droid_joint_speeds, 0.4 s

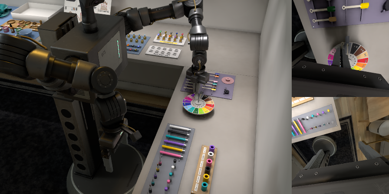R joints -8 136 5 124 -56 33 140, 369 -462 285, 0 0 -100, 0 -100 0, 110. L joints 105 28 -119 109 -65 5 63, 497 219 74, 0 0 -100, 96 -27 0, 4. Torso joints 676. Base. Camera 691 -995 1023, -29 72 -63, 94 34 -3

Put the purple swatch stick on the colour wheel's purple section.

[0.00, 0.00, 0.00, 0.00, 0.00, 0.00, 0.00, 0.00, 0.04, -0.23, -0.06, 0.13, 0.11, -0.03, -1.46, 0.97, -0.002, 0.000, 0.000, 0.000]
